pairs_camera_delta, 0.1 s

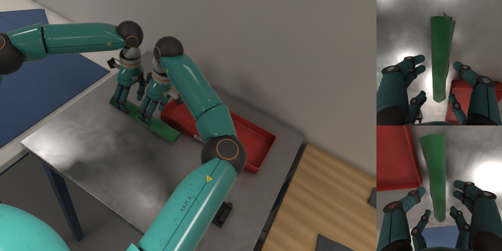R -104 -38 882, -24 62 75, -54 56 -63, 56, tips 0 -37 146, 12 36 147, -12 36 146. L -180 -74 918, -11 69 71, 55 -55 62, 56, tips 0 37 146, 12 -36 147, -12 -36 147. Base. Camera 725, 15 -64 -75

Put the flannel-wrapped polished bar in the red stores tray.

R: position x=-1 y=+3 z=+3 grip=-1 thumb thumb_x=+0 thumb_y=+0 thumb_z=+0 index index_x=+0 index_y=+0 index_z=+0 middle middle_x=+0 middle_y=+0 middle_z=+0 | L: position x=-3 y=+15 z=+17 grip=-1 thumb thumb_x=+0 thumb_y=+0 thumb_z=+0 index index_x=+0 index_y=+0 index_z=+0 middle middle_x=+0 middle_y=-1 middle_z=+0
